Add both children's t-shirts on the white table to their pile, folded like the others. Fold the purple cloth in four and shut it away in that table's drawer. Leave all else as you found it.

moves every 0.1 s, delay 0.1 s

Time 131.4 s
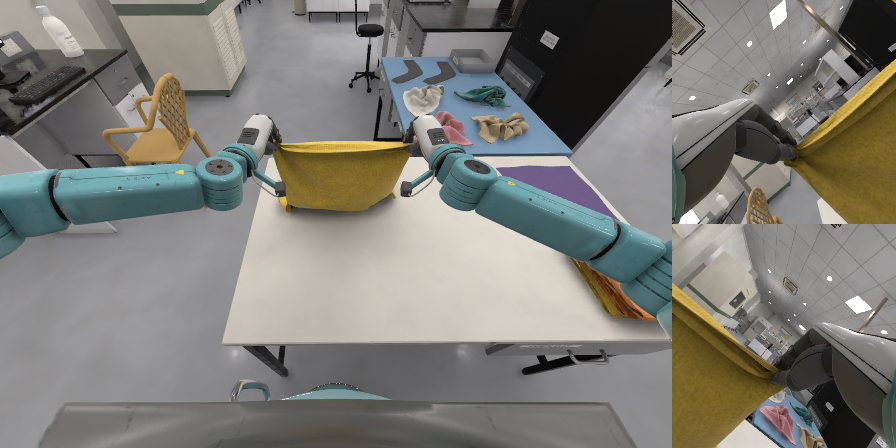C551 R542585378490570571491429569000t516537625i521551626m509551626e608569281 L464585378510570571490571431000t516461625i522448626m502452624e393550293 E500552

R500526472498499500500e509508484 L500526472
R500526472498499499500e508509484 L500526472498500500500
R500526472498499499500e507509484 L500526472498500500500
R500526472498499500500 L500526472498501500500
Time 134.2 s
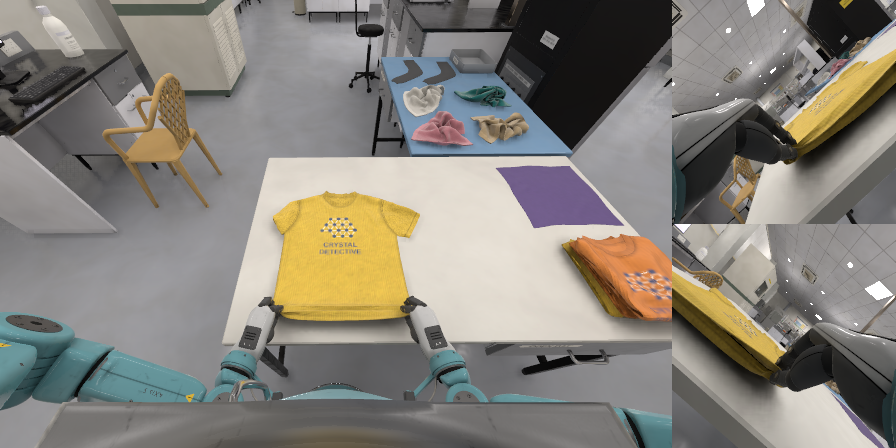C551 R542648305489579561487438578000t516537625i521551626m509551626e612588243 L463648304511579561486562422000t516461625i522448626m502452624e395586268 E500552

hold
hold
Rt504536482i497477488m496489493 Lt504463482i496525488m503508495
Rt502520491i499493497m496498497 Lt502480491i498509496m502499498
Rt500496498i500513501m498513500 Lt500505498i499490499m500487500
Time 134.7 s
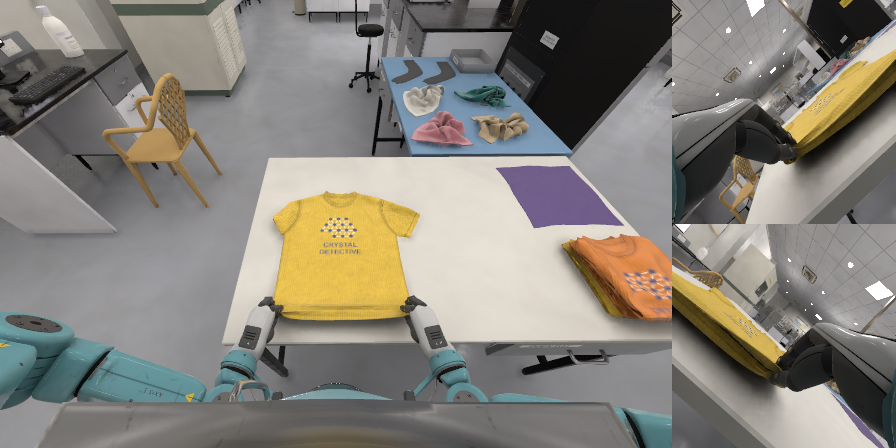C551 R542648305489579561487438578000t515537625i521551626m505551625e612588243 L463648304511579560486561422000t516461625i522448626m504451625e395586268 E500552

Rt500485499i500521499m500519500 Lt499518499i499482500m500478501
Rt500481500i500522499m500519500 Lt499522499i499480499m500479500
Ri500514499 Lt499517500m501486500
Rt500494500i500505500m500504500 Lt500506500i500495499m500495500
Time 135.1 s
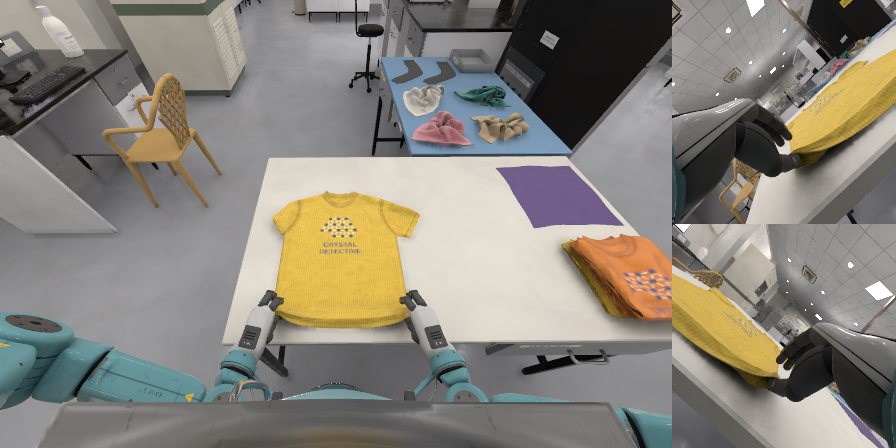C551 R542648305489579561487438578032t515524624i521571625m504570625e612588243 L463648304511579560486561422032t515476624i521429626m504429625e395586268 E500552

Rt500499500i500499500 Lm500500501
Ri500499500
Li500501500
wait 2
R505499496 L495499496
R512497492 L490498492
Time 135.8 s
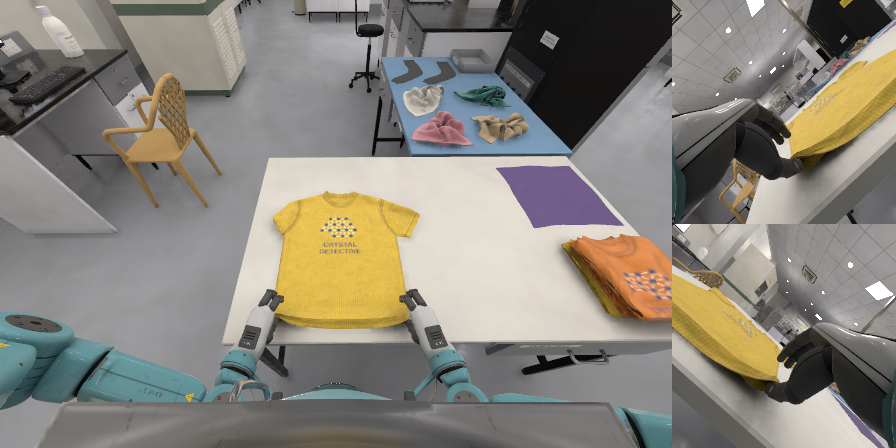C551 R542648305489579561487438578037t515521624i521572625m504572625e612588243 L463648304511579561486561422036t515479624i521428625m504428626e395586268 E500552

R520493489499500499500 L482495490499500500500
R524488491498500499500 L477491491498499500500
R525483499495501499500 L476484499495499500500e477477497
R523479507492502499500 L478479507493498501500e476471501
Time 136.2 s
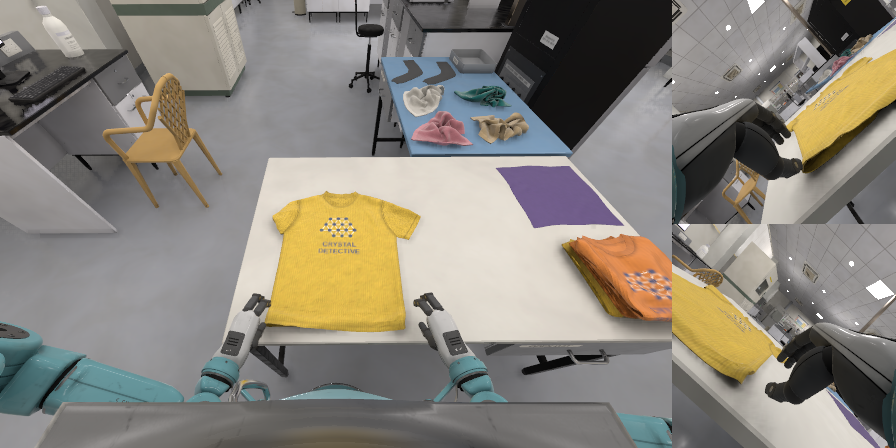C551 R551644301490580559486440579037t515521624i521572625m504572625e618582240 L455645301510580559487560421036t515479624i521428625m504428626e389582265 E500552

R519476513491502499500 L480476513492498502500
R515475515491502499500 L483475515491498502500
R509476517490503498500 L486476517489497501500
R503477520488504498500 L489477520488496501500
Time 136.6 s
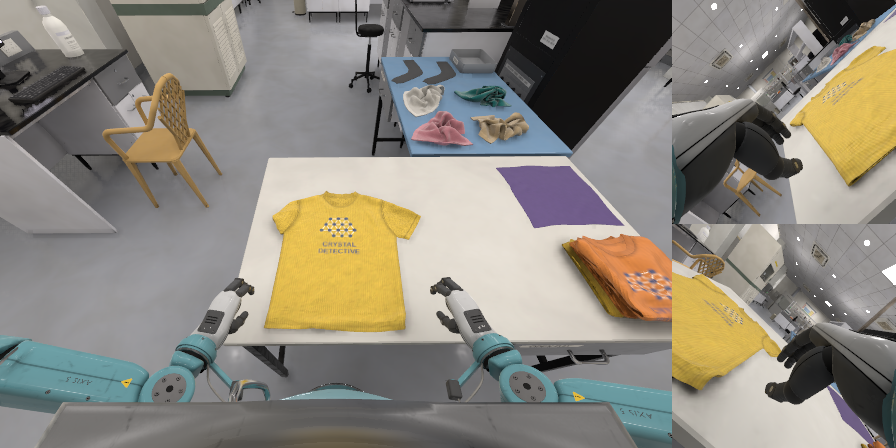C551 R559635306493587548488452587037t515521624i521572625m504572625e626570242 L447635305507587548488549414036t515479624i521428625m504428626e379569265 E500552

R500480524487505499500 L491480524487495501500
R498482527486506499500 L493482527486494501500e496476512
R496484529486507499500 L494484530486494501500e500478516
R494486530487506499500e491502531 L496485530487494501500e503481518
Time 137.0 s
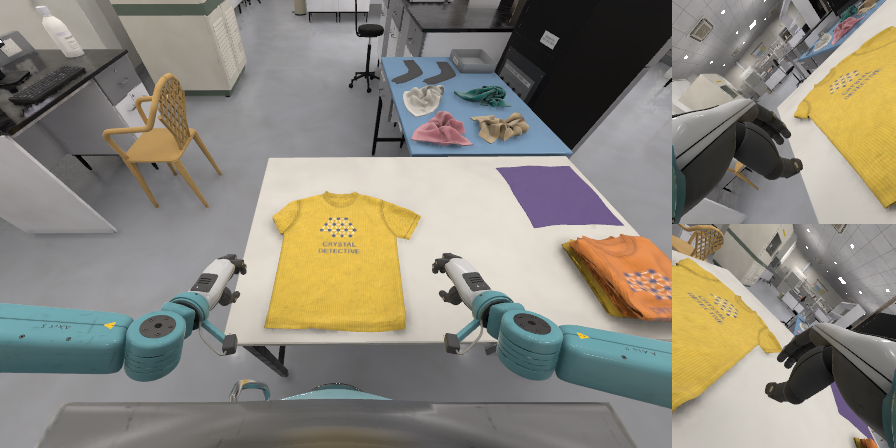C551 R559627316498595531494469595037t515521624i521572625m504572625e627566249 L443627315503595531494531405036t515479624i521428625m504428626e375559267 E500552

R494490525489504500500 L498489525489495501500
R495493517492503500500 L499493518492497500500
R497497508 L500497509496498500500
R498499503499501500500
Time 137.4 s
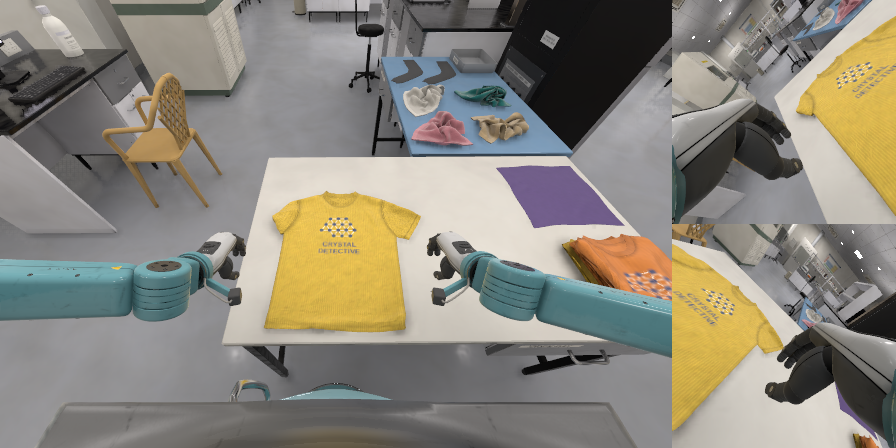C551 R556623324500598518499482598037t515521624i521572625m504572625e623567259 L443623324501598517500517402036t515479624i521428625m504428626e376552273 E500552

L500500500
hold
hold
B499502498
B498507494
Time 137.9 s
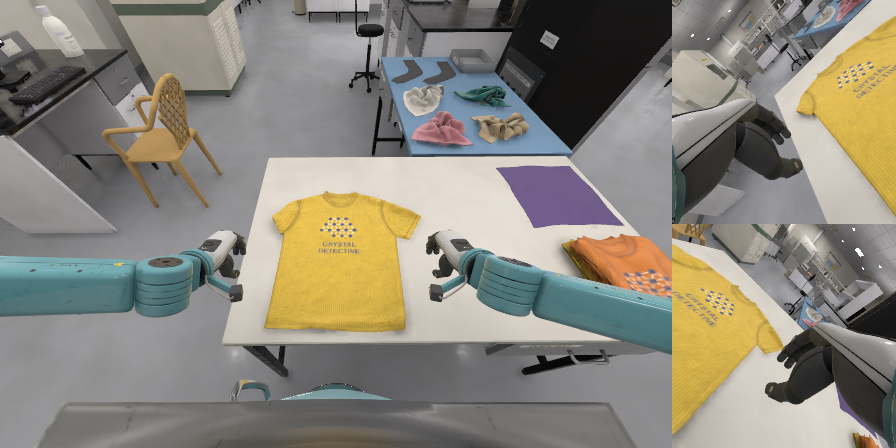C551 R556623324500598517500483598037t515521624i521572625m504572625e622568261 L443623324500599517500517401036t515479624i521428625m504428626e377552274 E500552

B495514487
B492522479
R499499499 B490530472
B488538466
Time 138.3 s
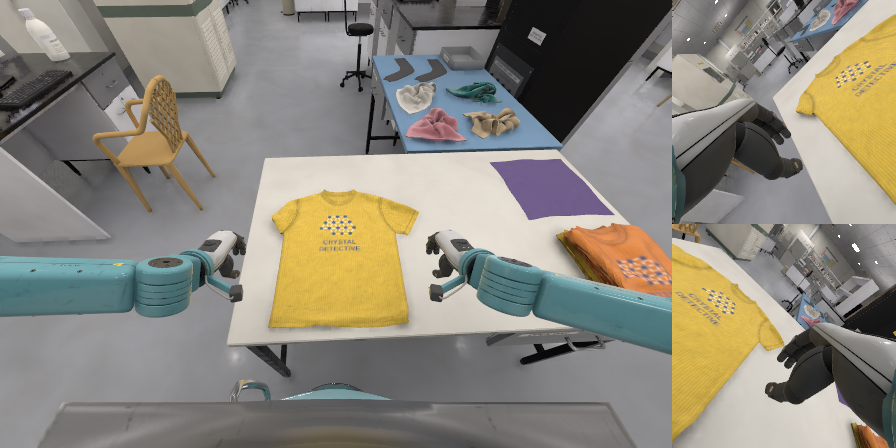C551 R556623324500598517500483598037t515521624i521572625m504572625e623568262 L443623324500599517500517401036t515479624i521428625m504428626e377552273 E500552

B486544460
B485549455
B484554450
B482559446
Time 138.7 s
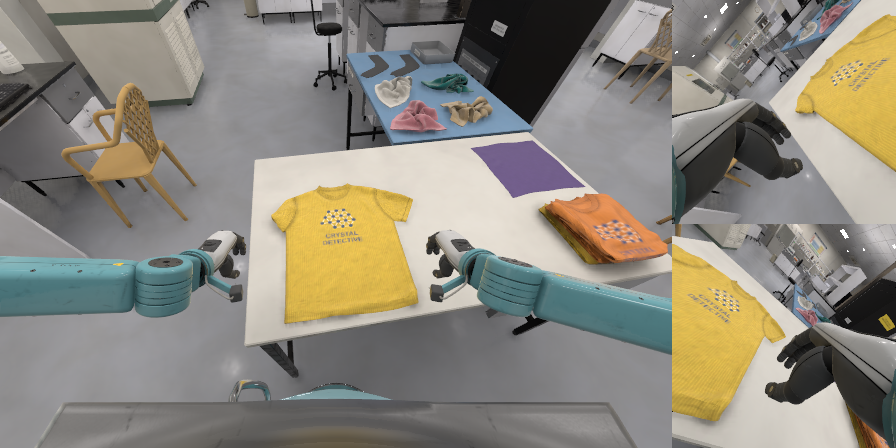C551 R556623324500598517500483598037t515521624i521572625m504572625e622568260 L443623324500599517500517401036t515479624i521428625m504428626e376552274 E500552

B481562443
B481565441
B481567440
B480567439
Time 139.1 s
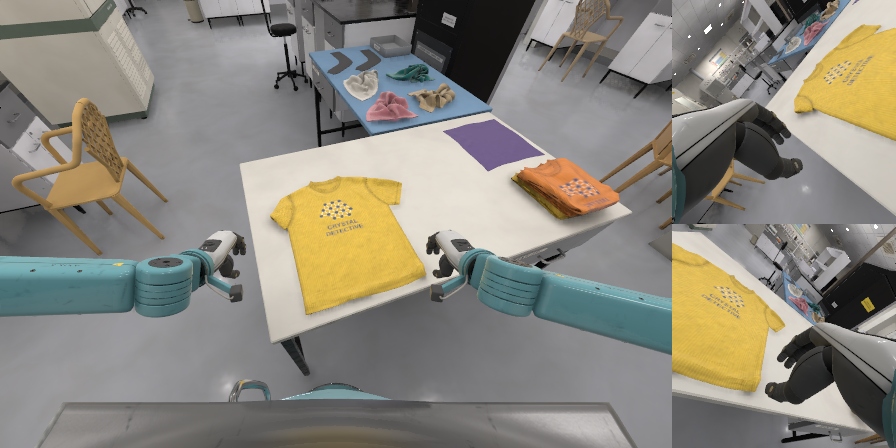C551 R556623324500598518500482598037t515521624i521572625m504572625e625568265 L443623324500599517500517401036t515479624i521428625m504428626e379552272 E500552

B480566439
B481566440
B482564441
B482561444
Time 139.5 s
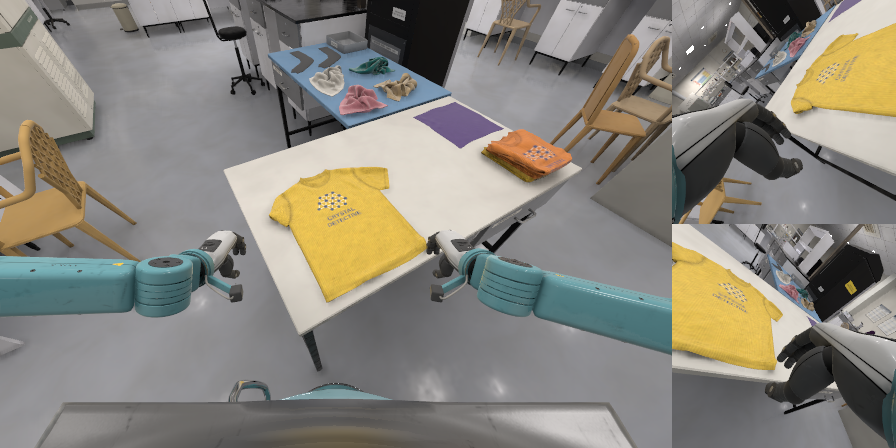C551 R556623324500598518500482598037t515521624i521572625m504572625e625568265 L443623324500599517500517401036t515479624i521428625m504428626e379552272 E500552

L500500501 B483556448
B484552453
B485546457
B487540463
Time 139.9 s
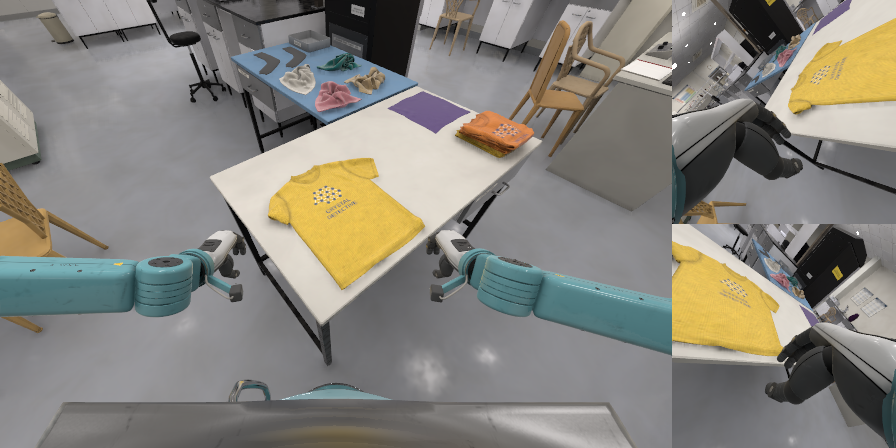C551 R556623324500598518500482598037t515521624i521572625m504572625e624568264 L443623324500599517500517401036t515479624i521428625m504428626e378552273 E500552

B489534469
B491527475
B494519482
B496511489
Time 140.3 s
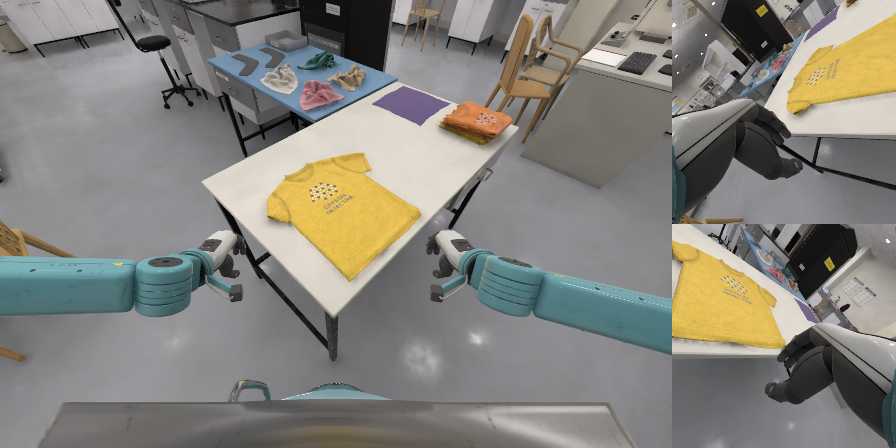C551 R556623324500598518500482598037t515521624i521572625m504572625e624568262 L443623324500599517500517401036t515479624i521428625m504428626e378552273 E500552

B499505495
B501505496
B503511490
B505520482
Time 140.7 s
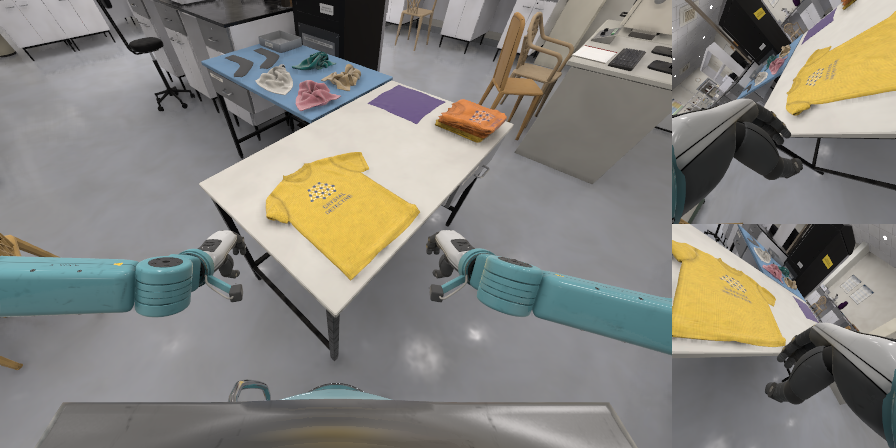C551 R556623324500598517500483598037t515521624i521572625m504572625e622568261 L442623324500599517500517401036t515479624i521428625m504428626e376552273 E500552

B508529474
B510537467
B512543461
B514548455
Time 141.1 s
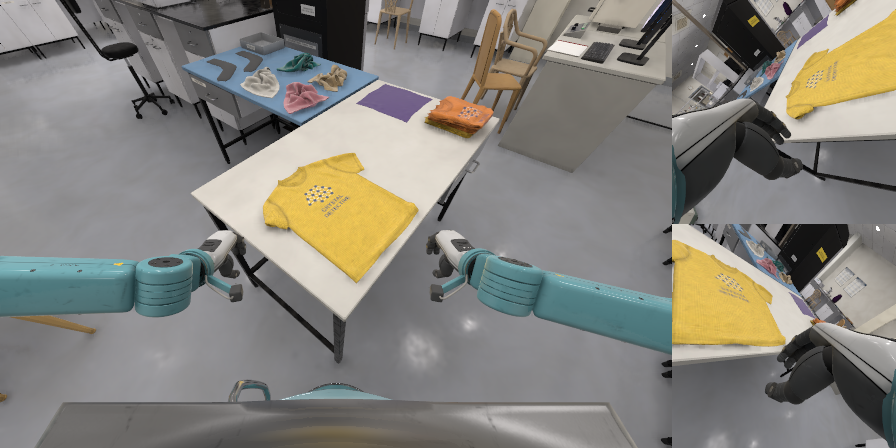C551 R556623324500598517500483598037t515521624i521572625m504572625e624568262 L443623324500599517500517401036t515479624i521428625m504428626e378552271 E500552

B516553451
B517558447
B518562443
B520564440
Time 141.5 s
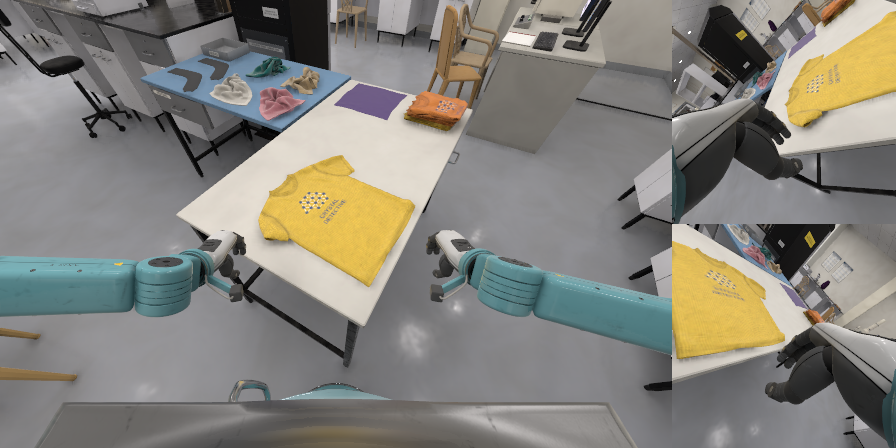C551 R556623324500598517500483598037t515521624i521572625m504572625e625568262 L443623324500599517500517401036t515479624i521428625m504428626e379552270 E500552

B521566439
B520567439
B520566439
B520565439
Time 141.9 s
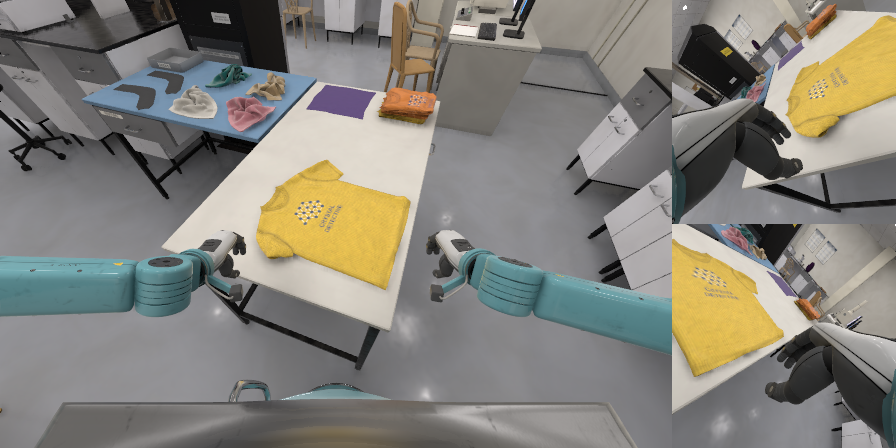C551 R556623324500598517500483598037t515521624i521572625m504572625e625568262 L443623324500599517500517401036t515479624i521428625m504428626e379552270 E500552

B520563441
B518560445
B517555449
B515551453
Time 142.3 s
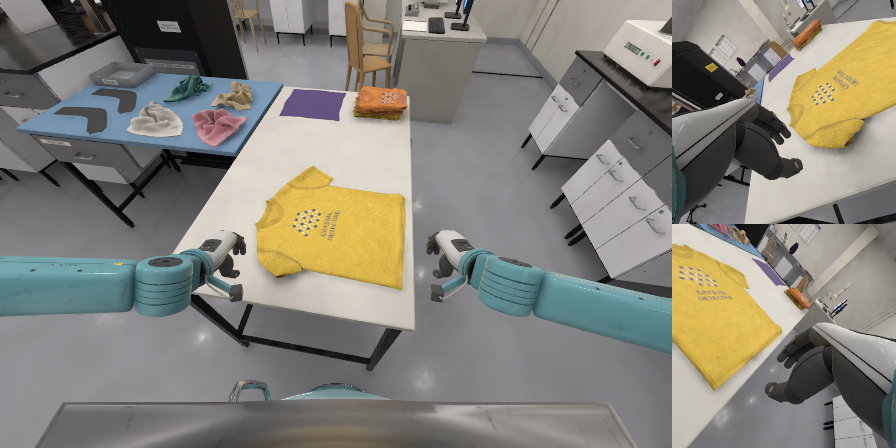C551 R556623324500598517500483598037t515521624i521572625m504572625e625568262 L443623324500599517500517401036t515479624i521428625m504428626e379552270 E500552

B513545458
B511539464
B509532470
B507525477
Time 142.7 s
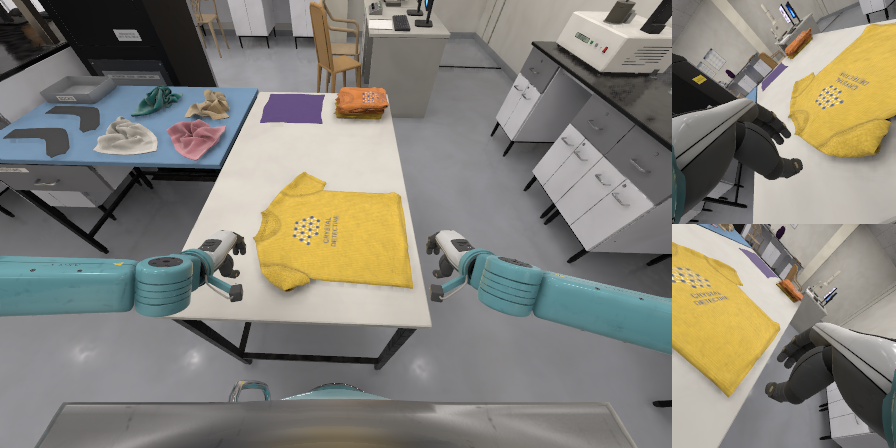C551 R556623324500598517500483598037t515521624i521572625m504572625e624568261 L443623324500599517500517401036t515479624i521428625m504428626e378552272 E500552

B504517485
B502509492
hold
hold
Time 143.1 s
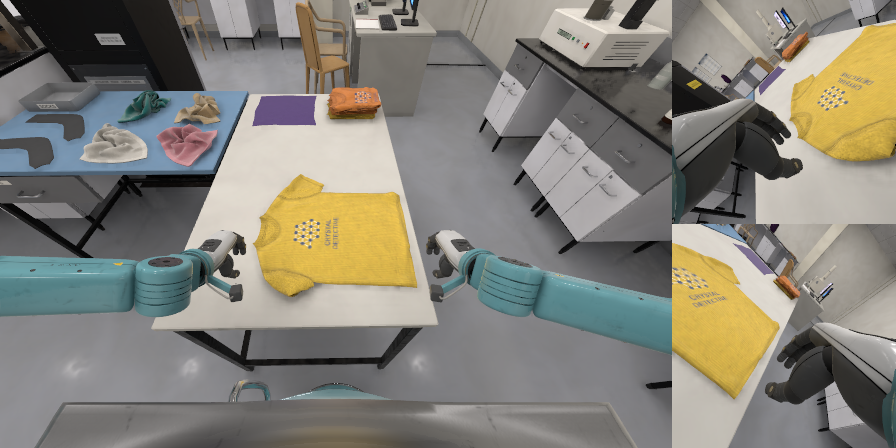C551 R556623324500598517500483598037t515521624i521572625m504572625e623568260 L443623324501599517500517401036t515479624i521428625m504428626e377552274 E500552

hold
hold
hold
R497503505499500500500t500494500i500507500m500507500 L503503506499500500500t500506500i500494500m500494500
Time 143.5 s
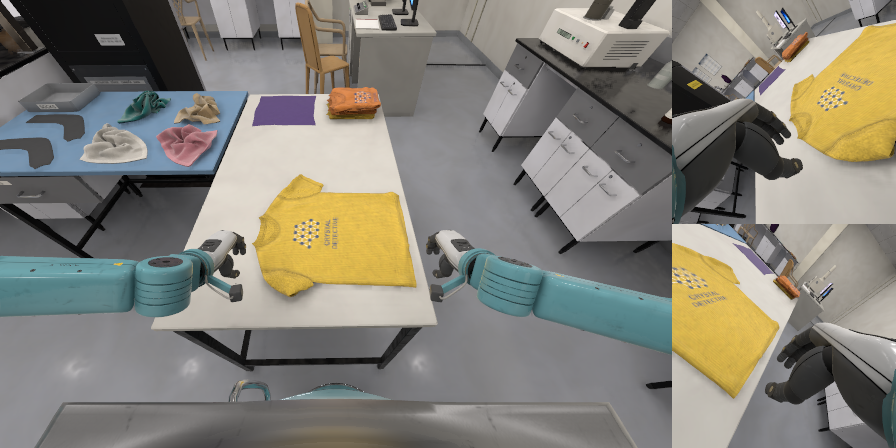C551 R556623324500598517500483598037t515521624i521572625m504572625e623568260 L443623324500599517500517401036t515479624i521428625m504428626e377552274 E500552

R494507510498501500500t500489500i500512500m500512500 L506506513498501500500t500511500i500488500m500488500
R491512517497501500500 L509511522497501500500t500511500
R489516521495501500500 L511516526496501500500
R489519523495501500500 L511519528495501500500
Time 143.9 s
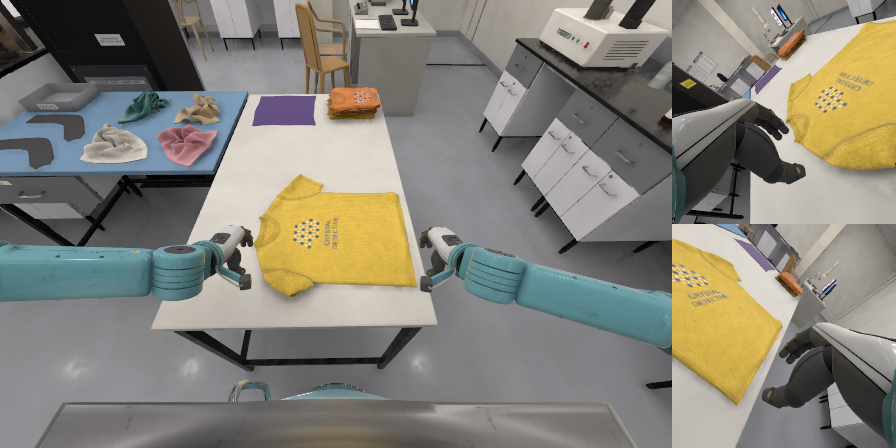C551 R554627329500599514501486599057t515511624i521583625m504583625e619571264 L445627331500599514499514401057t515489624i521417625m504417626e380553277 E500552

R490521523495502500500 L509521527495502500500
R493523522495502500500 L507523526495502500500e519504519
R495525522495501500500 L504525524495501500500
R497527521495501500500 L502526523495501500500
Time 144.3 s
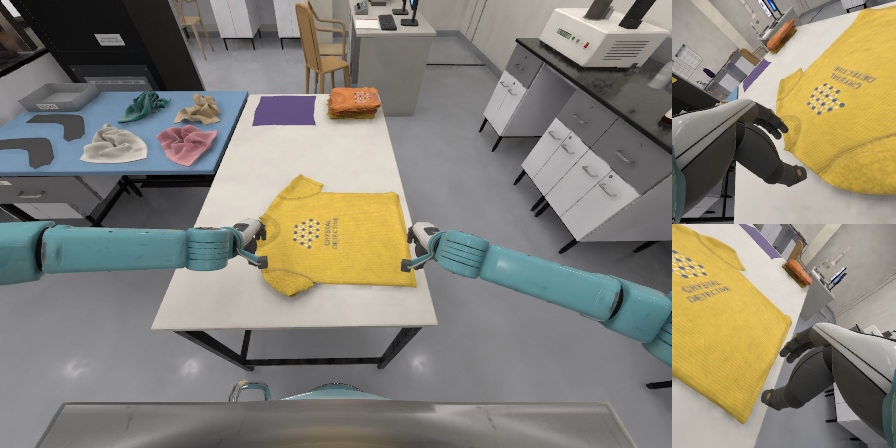C551 R550636338500600506503494600059t515510624i521584625m504584625e611576271 L449636341500600506497506400060t515491624i521416625m504416626e387555286 E500552

R499527519496501500500 L501528520496501500500
R500524514497500500500e488504509 L500524515497500500500
R500518510 L500518509
R500509505 L500509504
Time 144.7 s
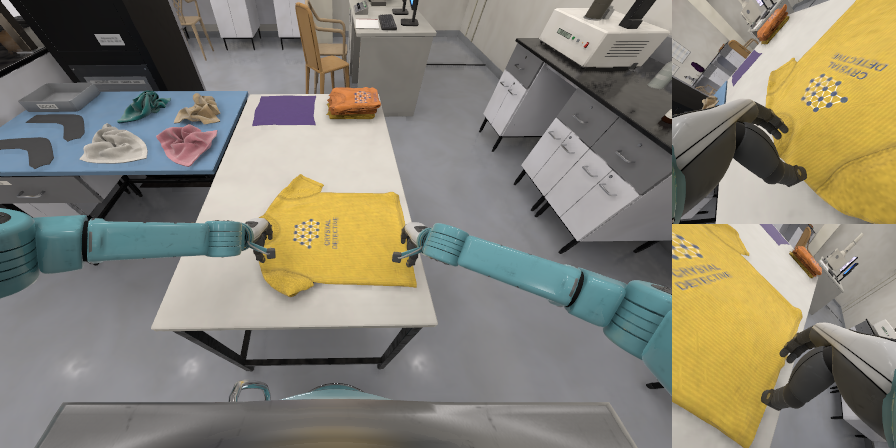C551 R549647346501600500503500600059t515510624i521584625m504584625e604579276 L449647349500600500497500400060t515491624i521416625m504416626e396560291 E500552

R500503501500500501500
hold
L500500500
hold
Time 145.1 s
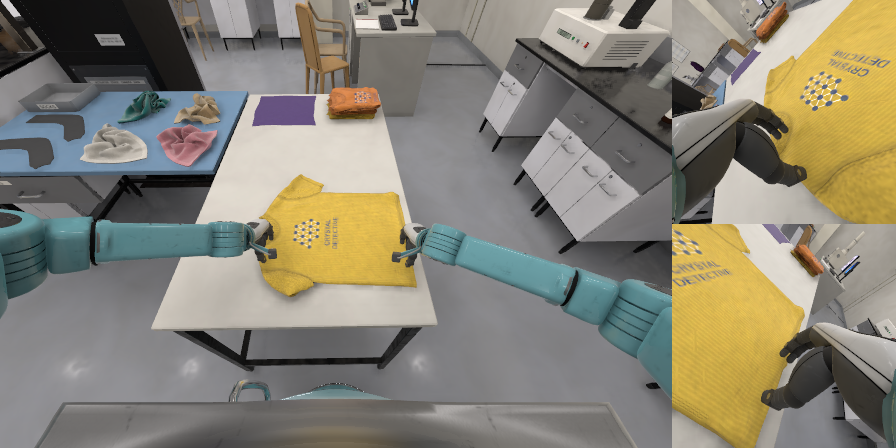C551 R549648346500600500503500600059t515510624i521584625m504584625e603580276 L449648349500600500497500400060t515491624i521416625m504416626e396560291 E500552

R500501500 L500502500
R500504500 L500504500
R500507500 L500508500
R500510500 L500511500
R500511500 L500511500
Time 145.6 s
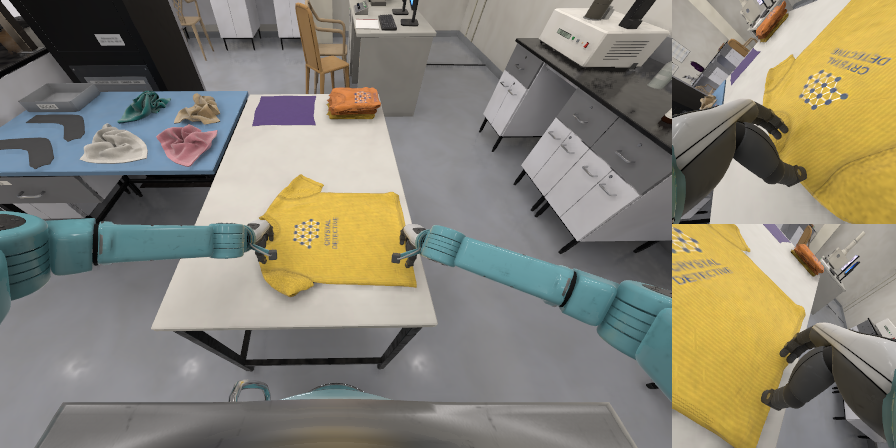C551 R549649346500600500503500600059t515510624i521584625m504584625e603580276 L449650350500600500497500400060t515491624i521416625m504416626e396562291 E500552

R500509500 L500509500
R500506500 L500506500
hold
hold
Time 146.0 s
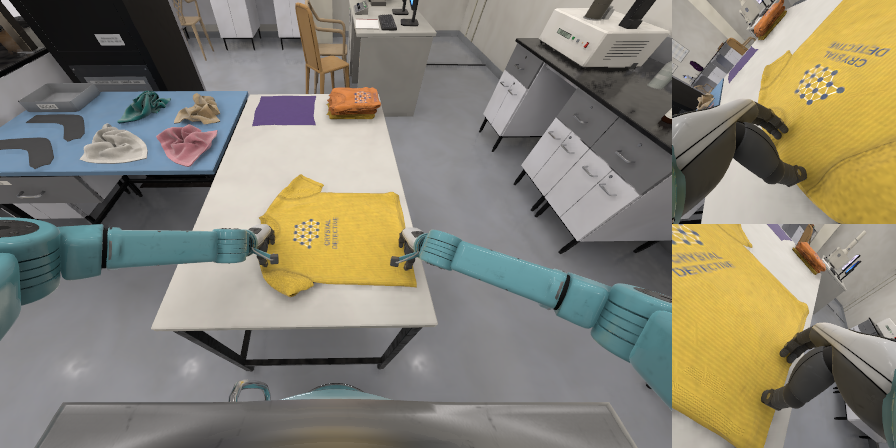C551 R549653346500600500503500600059t515510624i521584625m504584625e602582276 L449653349500600500497500400060t515491624i521416625m504416626e398564291 E500552

hold
hold
R500501500 L500502500
R500503500 L500503500
R500504500 L501503500
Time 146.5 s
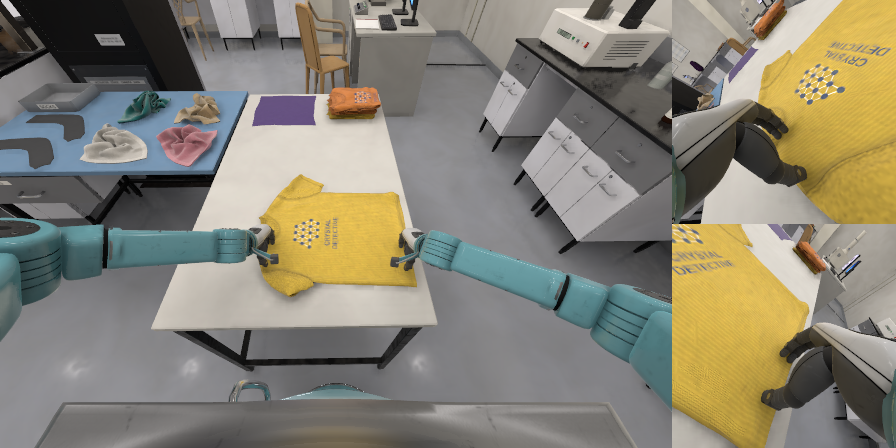C551 R550653346500600500503500600059t515510624i521584625m504584625e602582276 L449654350500600500497500400060t515491624i521416625m504416626e398564291 E500552

R500503500 L501503500
R500503500 L500504500
R500504500 L500504499
R500504500 L500504499m500499500
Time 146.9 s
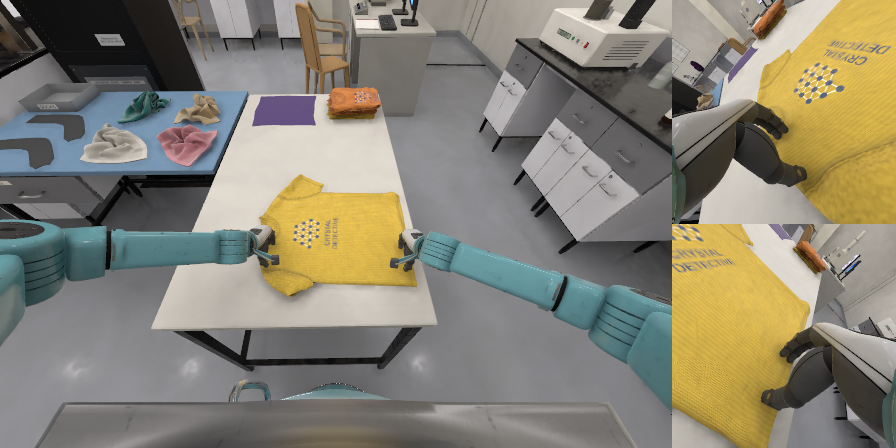C551 R549655346500600500503500600059t515510624i521584625m504584625e601582276 L449655350500600501497501400060t515491624i521416625m504416625e398565291 E500552

R500504500
Rm500501501
Lm500499500
Lt501499500
Rt500500501
Rt500502501i500499501m500500501 Lt501498500i500501500
Rt500506500i500495500m500495500 Lt500494500i500505500m500505500
Rt500504500
Rt500504500m500495500 Li500505500
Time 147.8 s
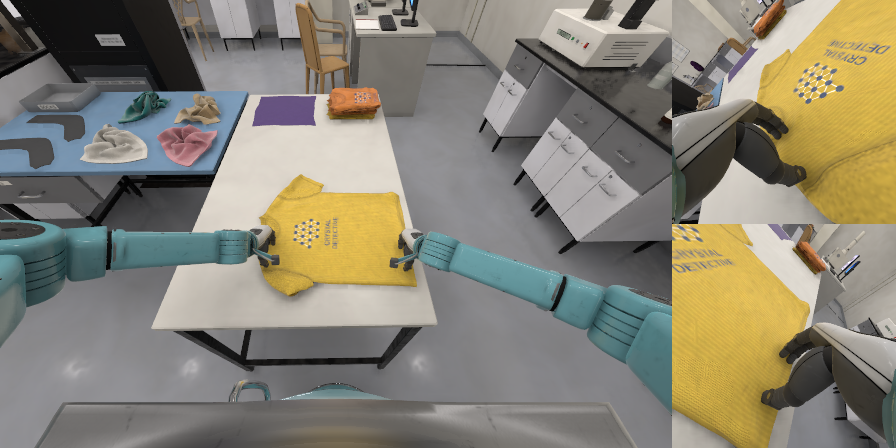C551 R549655347500600500503500600056t515511625i521582626m504582625e601583276 L449655350500600501497501400056t515489624i521418625m504418625e399565291 E500552

Rt500505500i500495500m500495500 Lt500495500i500505500m500504500
Ri500495500 Li500505500m500504500
Ri500495500m500496500 Lt501495500i500505500m500504500
R501503499t500505500i500495500m500496500 Li500505500m500504500
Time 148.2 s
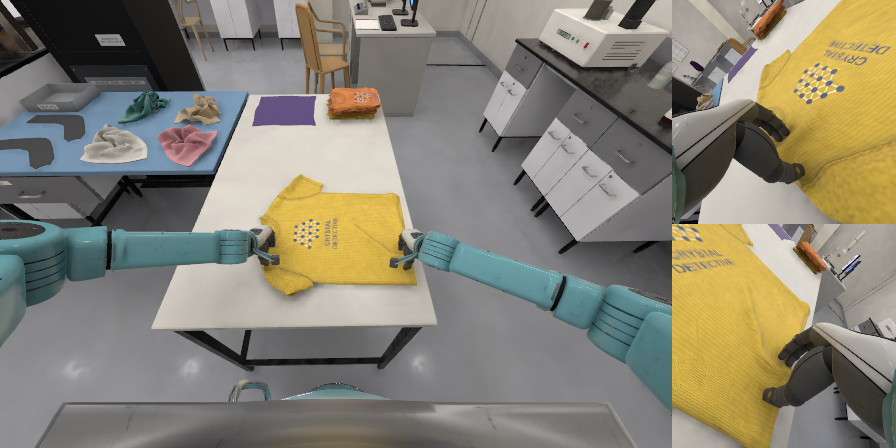C551 R549655347500600500503500600048t515513624i521577625m504576625e601583276 L450655350501600501497501400048t514486624i521423625m504423625e399565291 E500552

Ri500495500m500496500 Lt501496500i500505500m500504500
R501504500t500505500i500495500m500496501 Lt500496500m500504500
Rt500505500i500495500m500496501 Lt500496500i500505500m500504500
Rt500505500i500495500m500496500 Lt500496500m500504500
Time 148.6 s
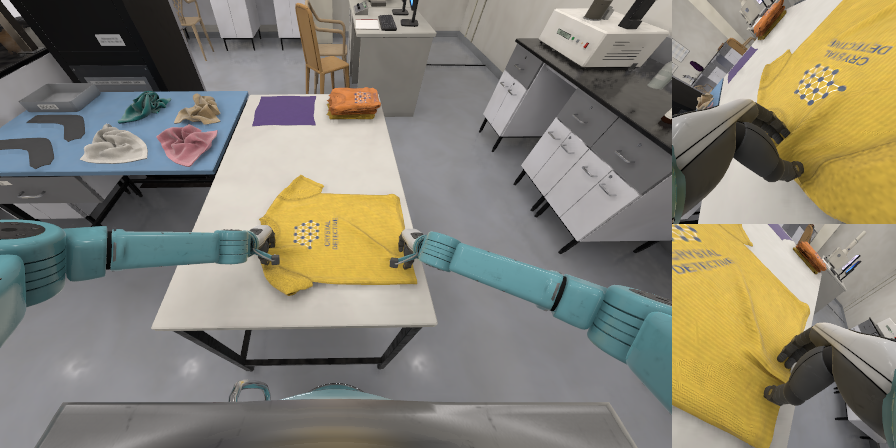C551 R549655347500600500503500600040t515516624i521572625m504572625e601583276 L450655350501600501497501400040t515483624i521428625m504428625e399565291 E500552

Rt500505500i500495500m500495500 Lt500495500i500505500m500504500
Rt500505500i500495500m500495500 Li500505500m500504500
Rt500506500i500495500m500496500 Lt501495500i500505500m500504500
Rt500506500i500495500m500495500 Li500505500m500504501
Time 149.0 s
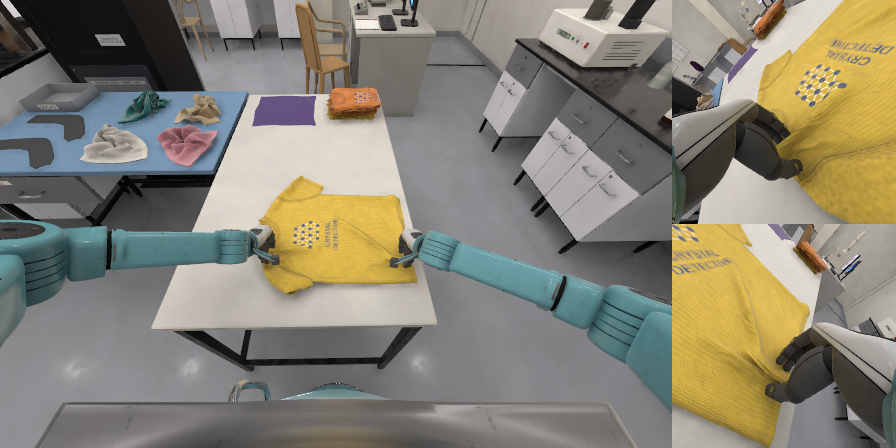C551 R549654347500600500503500600031t515520625i521566625m504566625e601582276 L450655350501600501497501400032t515480624i521433625m504432625e399565291 E500552

Rt501506500i500495500m500496500 Lt500495500i500505500m500504501
Rt501506500i500495500m500496501 Li500505500m500504500
Rt501507500i500494500m500496501 Lt500495500i500505500m500505500
R501504499t500507500i500494500m500495500 Lt500495500i500505500m500505500
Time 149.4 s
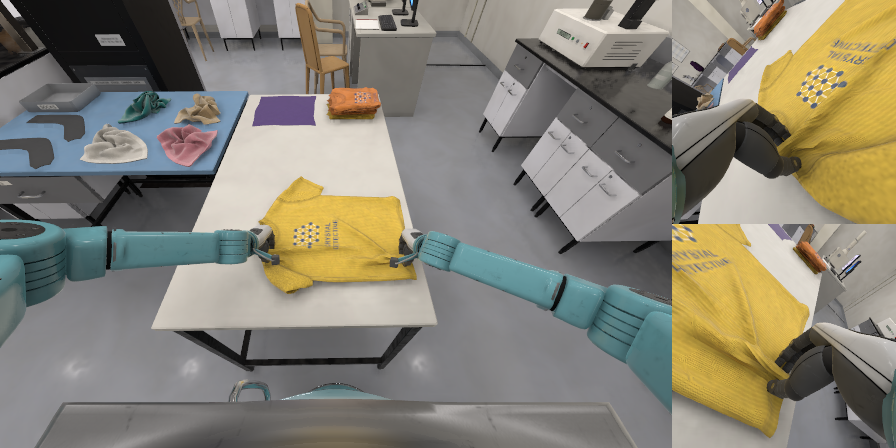C551 R549654347500600500503500600020t515526625i521561626m504561625e601582276 L450655350501600501497501400023t515476624i521438626m504437625e399565291 E500552

Rt500507500i500494500m500494500 Lt500495500i500506500m500505500
Rt500507500i500494500m500495500 Lt500495500i500506500m500505500
R501504500t500507499i500493499m500495500 L499504499t500495500i500506500m500505500
Rt500508499i500493499m500495500 Lt500495500i500506500m500505500
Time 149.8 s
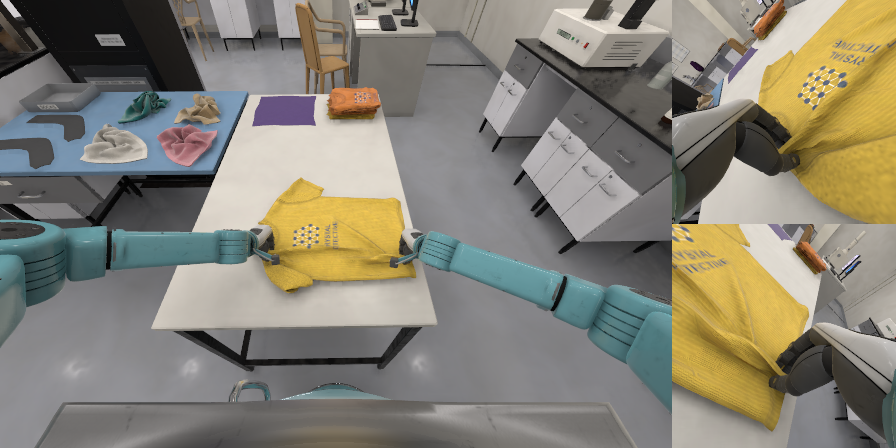C551 R549654347500600500503500600007t515532625i521555626m504554625e601582276 L450655350501600501497501400012t515471624i521444626m504444625e399565291 E500552

Rt500507500i500493499m500495500 Lt500494500i500506499m500505500
Rt500502500m500495500 Lt500494500i500507498m500505500
Rt501511496i499493497m500496498 Lt500494500m500505500
R501504499t503525490i497484493m501491495 Lt500497500i500501500m500501500
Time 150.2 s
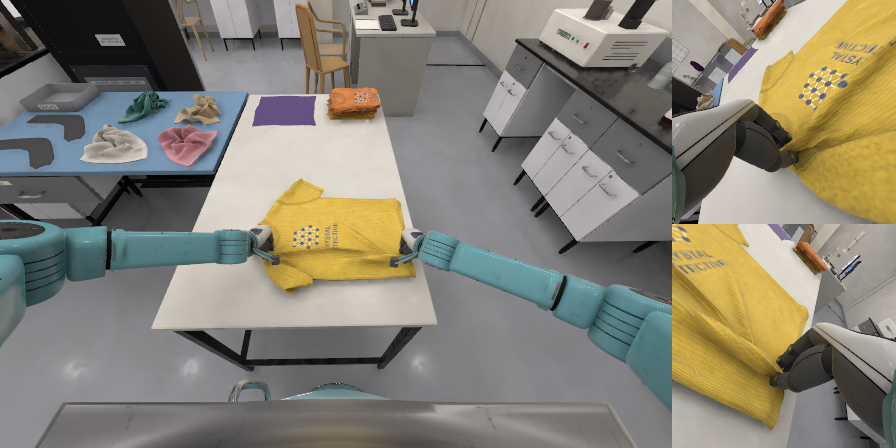C551 R549654347500600500503500600001t515534626i522551626m504550626e601582276 L450654350501600501497501400003t515467625i521450625m504449626e399565291 E500552

Rt505537483i496476488m501488493 Lt502483494i498510496m500505497
Rt505538481i495476487m501488493 L499504499t503470487i497519491m501510494
Ri493479489 Lt505463482i497525487m501513493
Ri495478488
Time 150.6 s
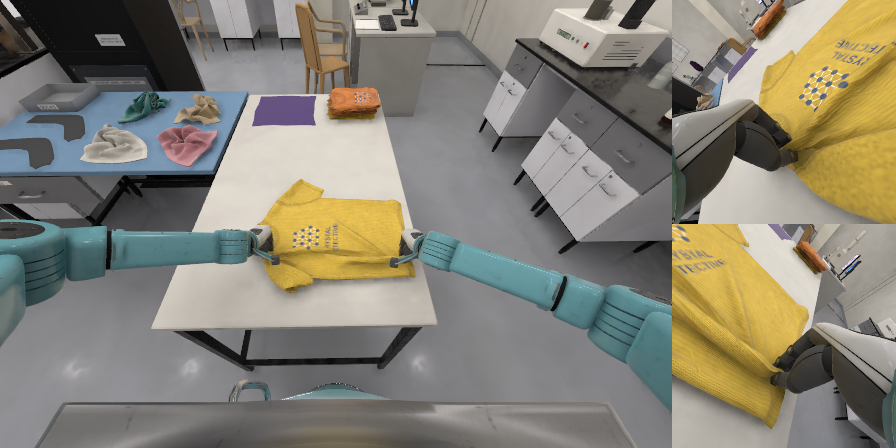C551 R549654347500600500503500600000t514536625i522548625m507549625e601582276 L450655350501600501497501400000t515466625i521451625m504450625e399565291 E500552

R501504500i496477488
hold
L499504500
Rt506537482
L499504499
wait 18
R501498500 L499498499
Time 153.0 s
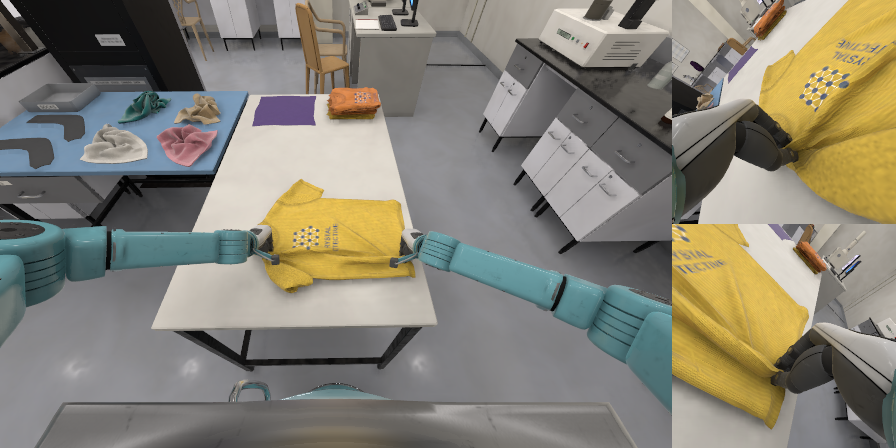C551 R549654347500600500503500600000t514536625i521549625m507549625e601583276 L450655350501600501497501400000t515466625i521451625m506450625e399565291 E500552

R501491500500500499500 L499490499
R501480500501500499500 L499480500
R501471499 L499472500501499500500
R501468499501499500500 L499468499
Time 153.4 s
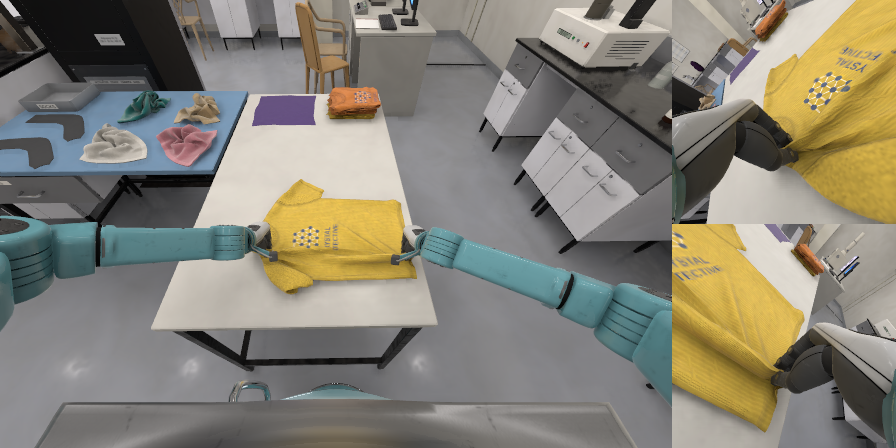C551 R550649346500600501503499600000t514536625i521549625m507550625e603581276 L449649349500600501497501400000t515466625i521451625m506450626e397563290 E500552

R501469500501499500500 L499468499e490481500
R500468500501499500500 L499468500501500501500e492481501
R500468500501500500500 L499469499501499501500e492482500
R500469499502500500500 L500469498501499500500
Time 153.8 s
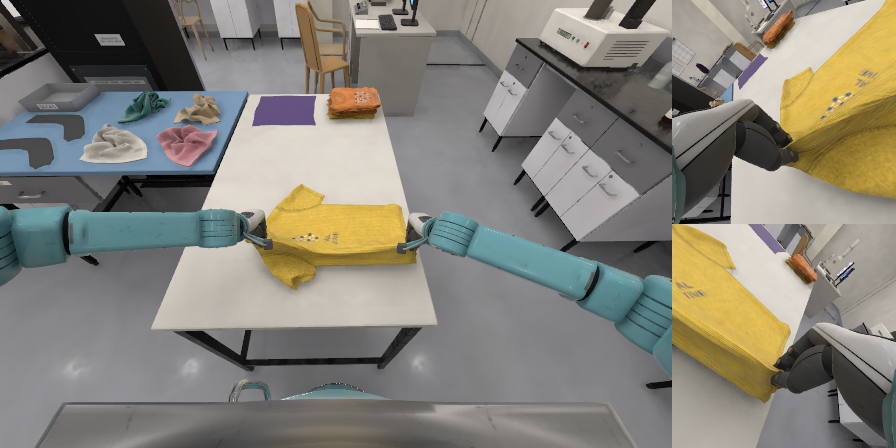C551 R550635346500600502502498600000t514536625i521549625m507550625e607576276 L449635349500600502498502400000t515466625i521451625m506450626e392555290 E500552

R500469499502499500500 L499469498502499500500
R500469499503499500500e508487502 L500469498503500500500
R501469499504499500500e508486502 L500468497504500500500
R500469498504499500500 L500469496504499500500
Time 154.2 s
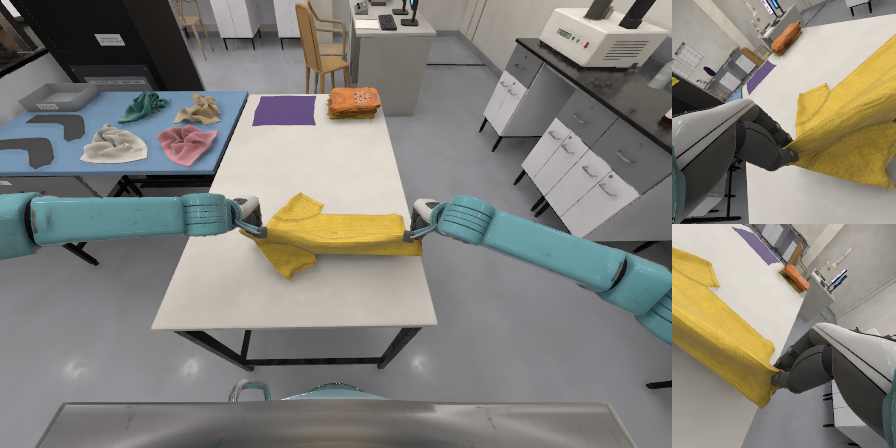C551 R550622346500600507501493600000t514536625i521549625m507550625e610572277 L449622348500600506499506400000t515466625i521451625m506450626e388550289 E500552

R500469498503499500500 L499469496504499500500
R500469497503499500500 L500469495503499500500
R500469497504499500500 L500469494503499500500
R500469497504499500500 L500469494504499500500e494486496
